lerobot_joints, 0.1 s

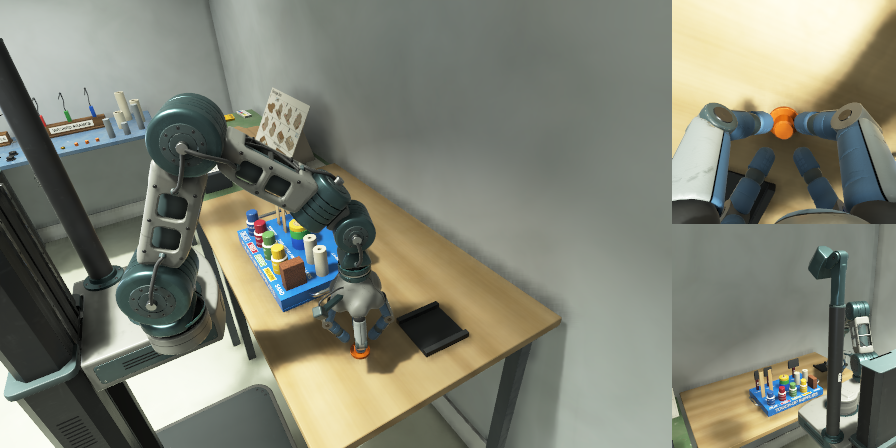R joints 83 -63 17 121 0 42 -85, 392 -274 53, -1 0 -100, 42 91 0, 37, tips 0 -28 157, 28 0 157, 0 28 157, -27 0 157. Torso joints 572. Base. Camera 132 -776 676, 35 77 -53, 88 -46 -8
{"j1.pos": 82.7, "j2.pos": -63.3, "j3.pos": 17.4, "j4.pos": 120.6, "j5.pos": 0.0, "j6.pos": 42.4, "j7.pos": -84.8, "grip.pos": 23, "thumb_x.pos": 0.0, "thumb_y.pos": -28.1, "thumb_z.pos": 157.5, "index_x.pos": 27.5, "index_y.pos": 0.0, "index_z.pos": 157.1, "middle_x.pos": 0.0, "middle_y.pos": 27.7, "middle_z.pos": 157.5, "ring_x.pos": -27.5, "ring_y.pos": 0.0, "ring_z.pos": 157.1, "t1.pos": 572.3, "forward.pos": 0.0, "left.pos": 0.0, "turn_left.pos": 0.0}

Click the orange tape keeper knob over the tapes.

{"j1.pos": 82.5, "j2.pos": -63.1, "j3.pos": 20.3, "j4.pos": 121.6, "j5.pos": 0.0, "j6.pos": 38.4, "j7.pos": -84.8, "grip.pos": 23, "thumb_x.pos": 0.0, "thumb_y.pos": -27.6, "thumb_z.pos": 157.7, "index_x.pos": 27.9, "index_y.pos": 0.0, "index_z.pos": 157.2, "middle_x.pos": 0.0, "middle_y.pos": 28.0, "middle_z.pos": 157.6, "ring_x.pos": -27.8, "ring_y.pos": 0.0, "ring_z.pos": 157.3, "t1.pos": 572.3, "forward.pos": 0.0, "left.pos": 0.0, "turn_left.pos": 0.0}
